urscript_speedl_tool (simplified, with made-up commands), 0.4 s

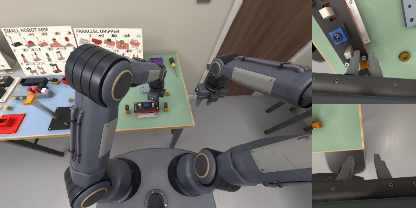R 221 499 313, 0 100 0, 100 0 8, 40. L 1 594 388, 0 100 0, 40 0 92, 16. Base. Head -4 58. Camera 670, 0 85 53, 100 0 0

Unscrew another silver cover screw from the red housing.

right: speedl(in_tool([0.000, 0.000, 0.000, 0.00, 0.00, 0.00]), a=5)
right: rq_move(162)
left: speedl(in_tool([0.000, 0.006, -0.001, 0.01, 0.00, 1.06]), a=5)
left: rq_move(217)
set_base([0.000, 0.000, 0.000])
set_head([0.00, 0.00])
